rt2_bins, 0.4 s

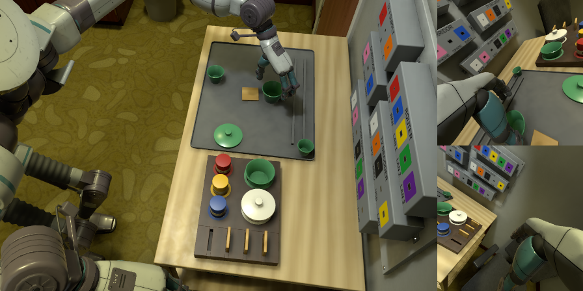R 576 -395 321, 0 0 -100, 100 0 0, 119, tips 21 -14 152, 30 130 154, 6 130 155. L 800 350 101, -1 -1 -100, -78 62 0, 96, tips 21 0 153, 34 -116 154, 9 -116 154. Base. Camera 727 -524 1060, -7 54 -84, 99 12 -1

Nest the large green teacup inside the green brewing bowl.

0 128 128 128 128 128 128 0 128 128 128 128 128 128 128 128 128 129 141 113 128 128 128 49 128 128 128 128 128 128 128 128 128 128 128 128
